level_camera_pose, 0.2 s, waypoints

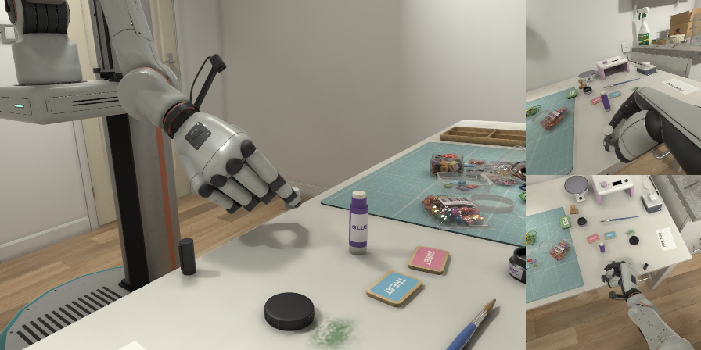R 29 207 608, 70 70 15, 22 -1 -97, 6, tips 21 47 176, 23 86 177, 9 62 92, -14 59 81, -31 58 74. Camera 1010, -1 27 96, 100 4 0
R507552402570570515522499403006t500500500i500500500m500500500r500500500l500500500

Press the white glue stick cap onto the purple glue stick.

R512534397568570522531499405000t502521493i503480493m500502497r499502498l500501499
